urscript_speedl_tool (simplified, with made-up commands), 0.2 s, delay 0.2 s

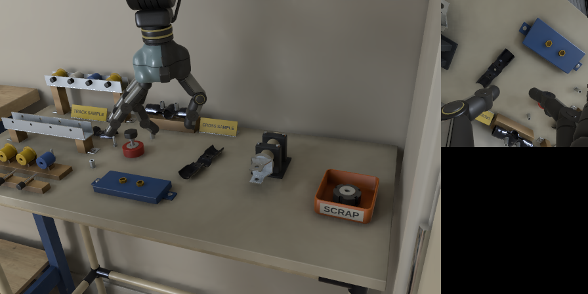R -131 396 832, 2 100 0, -99 2 -13, 53, tips 0 -39 176, 30 124 157, 0 37 178, -30 125 157. Camera 500, -3 49 87, 100 6 0

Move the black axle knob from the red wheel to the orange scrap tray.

speedl(in_tool([-0.144, 0.134, 0.002, 0.02, -0.03, -0.74]), a=5)
rq_move(165)
set_thumb([0.000, 0.000, 0.000])
set_index([0.000, 0.000, 0.000])
set_middle([0.000, 0.000, 0.000])
set_ring([0.000, 0.000, 0.000])
